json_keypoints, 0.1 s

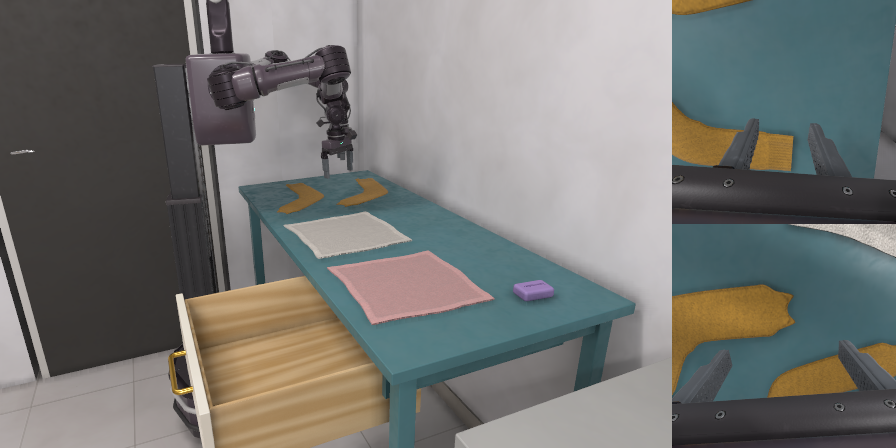R 429 55 948, 4 3 -100, -81 -58 -5, 110. L 490 350 938, 0 -5 -100, -3 100 -5, 50. Base. Camera 144 -1665 1383, 15 93 -35, 99 -16 -3
{"right": {"points": [423.5, 51.1, 1068.3, 481.3, 92.6, 951.8, 376.0, 16.7, 945.0]}, "left": {"points": [489.9, 356.6, 1057.4, 488.9, 385.4, 935.8, 491.3, 315.4, 939.4]}, "base": [0.0, 0.0, 0.000]}

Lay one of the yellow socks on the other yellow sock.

{"right": {"points": [422.9, 49.4, 1068.6, 480.8, 91.1, 952.2, 375.4, 15.2, 945.3]}, "left": {"points": [489.4, 355.2, 1058.2, 488.4, 384.1, 936.6, 490.8, 314.2, 940.1]}, "base": [4.0, 7.2, -0.003]}
